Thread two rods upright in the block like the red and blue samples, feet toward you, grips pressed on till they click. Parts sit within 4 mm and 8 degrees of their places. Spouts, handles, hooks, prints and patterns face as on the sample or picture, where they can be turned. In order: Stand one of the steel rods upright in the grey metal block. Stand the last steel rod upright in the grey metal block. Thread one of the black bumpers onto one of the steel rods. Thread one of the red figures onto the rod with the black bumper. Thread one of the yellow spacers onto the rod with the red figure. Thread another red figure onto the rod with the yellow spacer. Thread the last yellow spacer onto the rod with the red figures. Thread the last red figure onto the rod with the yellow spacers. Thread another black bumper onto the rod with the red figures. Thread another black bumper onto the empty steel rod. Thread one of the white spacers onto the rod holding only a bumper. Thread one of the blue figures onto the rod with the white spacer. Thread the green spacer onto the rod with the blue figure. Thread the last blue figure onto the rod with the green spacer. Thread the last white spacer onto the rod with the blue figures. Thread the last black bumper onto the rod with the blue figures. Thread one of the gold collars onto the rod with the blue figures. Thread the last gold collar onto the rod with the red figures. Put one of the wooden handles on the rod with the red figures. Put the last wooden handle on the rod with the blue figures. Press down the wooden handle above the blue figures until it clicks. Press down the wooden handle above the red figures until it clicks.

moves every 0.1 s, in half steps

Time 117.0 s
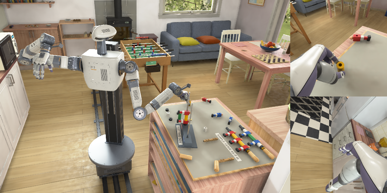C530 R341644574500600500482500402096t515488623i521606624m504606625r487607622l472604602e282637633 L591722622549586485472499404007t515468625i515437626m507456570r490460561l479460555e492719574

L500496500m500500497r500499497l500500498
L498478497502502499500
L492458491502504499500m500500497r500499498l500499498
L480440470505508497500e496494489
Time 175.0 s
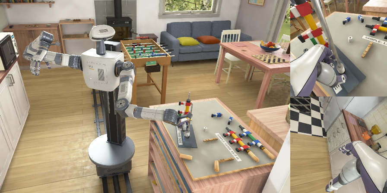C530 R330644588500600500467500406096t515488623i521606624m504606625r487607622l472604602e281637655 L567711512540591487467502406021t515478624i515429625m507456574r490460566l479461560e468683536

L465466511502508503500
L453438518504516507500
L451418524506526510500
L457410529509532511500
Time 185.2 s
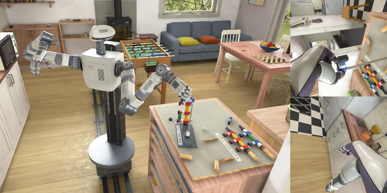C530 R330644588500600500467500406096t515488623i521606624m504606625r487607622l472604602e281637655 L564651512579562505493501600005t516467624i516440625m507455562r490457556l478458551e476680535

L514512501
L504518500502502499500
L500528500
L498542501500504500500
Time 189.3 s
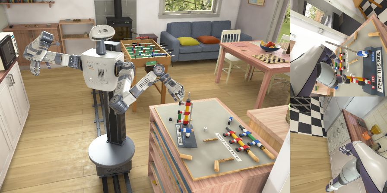C530 R330644588500600500467500406096t515488623i521606624m504606625r487607622l472604602e281637655 L553668536542590507449518584023t515479624i515427625m506456574r490459566l479461560e462674534

L507490565480474521500
L513504566481476523500
L517518566482476524500
L522532566480478525500
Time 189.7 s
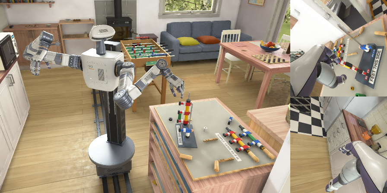C530 R330644588500600500467500406096t515488623i521606624m504606625r487607622l472604602e281637655 L554668551525597498429519568023t515479624i515427625m506456574r490459566l479461560e470664531

L526548566480480525500
L529560566481480527500e562444499
L533572564482482529500e568430502
L532582560482482529500e584450514
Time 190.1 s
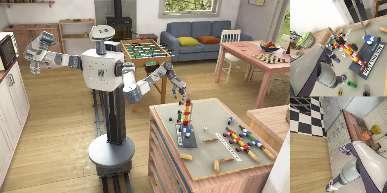C530 R330644588500600500467500406096t515488623i521606624m504606625r487607622l472604602e281637655 L560680565506599486417513554023t515479624i515427625m506456574r490459566l479461560e484653531

L532588555479482528500e593476520
L531592549478482526500e595486528
L525592539478480522500e583490531
L517586529480480518500
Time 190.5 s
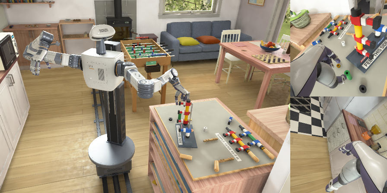C530 R330644588500600500467500406096t515488623i521606624m504606625r487607622l472604602e281637656 L565700575490595469409503541023t515479624i515427625m506456574r490459566l479461560e504648537

L509570516484484512500
L504550507490488506500
L501526502495492503500
hold
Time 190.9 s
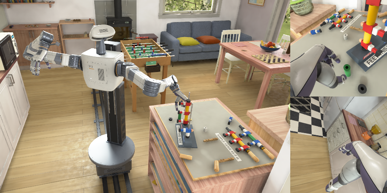C530 R330644588500600500467500406096t515488623i521606624m504606625r487607622l472604602e281637656 L566711576487590459405501532023t515479624i515427625m506456574r490459566l479461560e511648540

hold
hold
L500500500
L500502500
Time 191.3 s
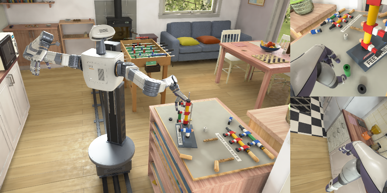C530 R330644588500600500467500406096t515488623i521606624m504606625r487607622l472604602e281637655 L566711576487590459405501531023t515479624i515427625m506456574r490459566l479461560e510648540

L499514494
L497526488
L495530484
L495530484
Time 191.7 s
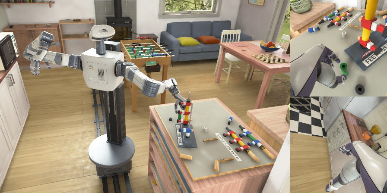C530 R330644588500600500467500406096t515488623i521606624m504606625r487607622l472604602e281637655 L566716574487590459405500531023t515479624i515427625m506456574r490459566l479461560e510648540

L495528487
L497522490
L499512494
hold
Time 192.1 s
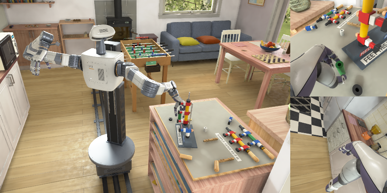C530 R330644588500600500467500406096t515488623i521606624m504606625r487607622l472604602e281637655 L565720572487590459405501531023t515479624i515427625m506456574r490459566l479461560e509649539

hold
Lt500494500i500506500
Lt500488500i500512500
Lt500489500i500512500
Lt500498500i500503500
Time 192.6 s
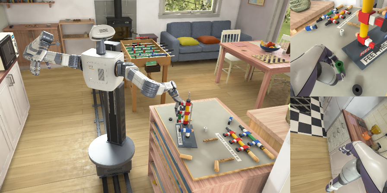C530 R330644588500600500467500406096t515488623i521606624m504606625r487607622l472604602e281637655 L565720572487591460405501531008t515470624i515437626m506456574r490459566l479461560e509649539

Lt500497499i500505498m500500499r500500498l500500499
Lt501494499i501506498m500500497r500500497l501500497
Li501506498
Lt501494499m500500497r500500497l501500497
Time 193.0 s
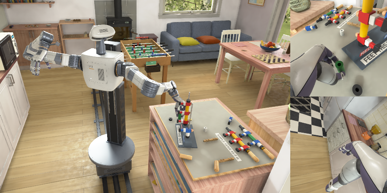C530 R330644588500600500467500406096t515488623i521606624m504606625r487607622l472604602e281637655 L565720572487591460405501531007t515469624i516438625m507456572r491459564l479461557e509649539

Lt500493498i500506499m500500497r499500497
Lm500500497l500500498
Lm500500497r500500497l500500498
L500496500
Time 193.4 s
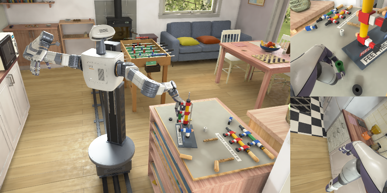C530 R330644588500600500467500406096t515488623i521606624m504606625r487607622l472604602e281637655 L565720572487591460405501531007t515469624i515438626m507456568r490460560l479461555e509649539

L500476500500498500500t501494499i501507498m500500497r500499498l500499498
L498450501500496500500
L494422494502490499500
L488402486502486499500m500499499r500499499l500499499
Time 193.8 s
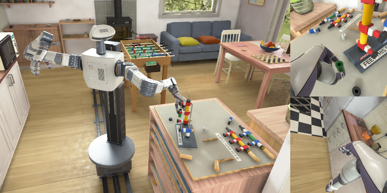C530 R330644588500600500467500406096t515488623i521606624m504606625r487607622l472604602e281637655 L565710572489591460404501528007t515469624i515438625m507456565r490459559l479460553e504646537

L483394478502484499500
L480394473502482499500
L478396469502482499500
L476396466502484499500
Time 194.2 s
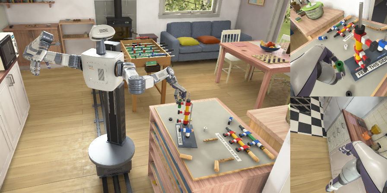C530 R330644588500600500467500406096t515488623i521606624m504606625r487607622l472604602e281637655 L561687566495592460401501515007t515469624i515438625m507455565r490458558l478459552e486640532

L475398461502482499500e407472496
L478400455502482499500
L485404446502480499500
L493408435500478500500
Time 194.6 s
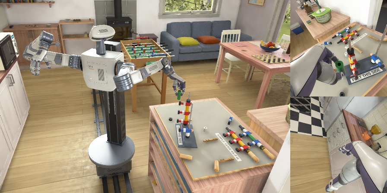C530 R330644588500600500467500406096t515488623i521606624m504606625r487607622l472604602e281637655 L557666557501592461400502502007t515469624i515438625m507455565r490458558l478459552e467636532

L502420423500476500500
L510430413498476501500
L519444406497474499500
L526458404496474500500
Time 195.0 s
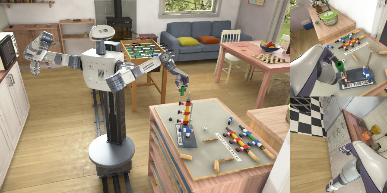C530 R330644588500600500467500406096t515488623i521606624m504606625r487607622l472604602e281637655 L559650539508592462401502484007t515469624i515438625m507455564r490458558l478459552e458638532

L528470401494474501500
L530478409496474500500
L525488432496476500500
L516496456497482499500
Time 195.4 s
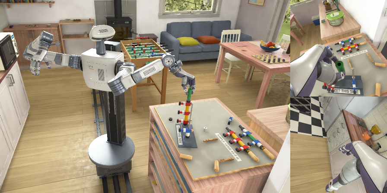C530 R330644588500600500467500406096t515488623i521606624m504606625r487607622l472604602e281637655 L565645521515591462406501466007t515469624i515438625m507455564r490458558l478459552e462642531

L507498480497490499500
hold
hold
hold
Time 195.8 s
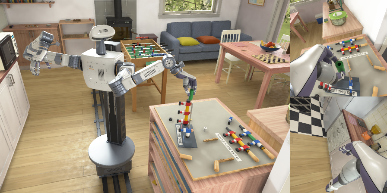C530 R330644588500600500467500406096t515488623i521606624m504606625r487607622l472604602e281637655 L566645518517591461408501461007t515469624i515438625m507455564r490458558l478459552e463643531

L505504488
L509506479497500499500
L511506475
L509506479497500499500
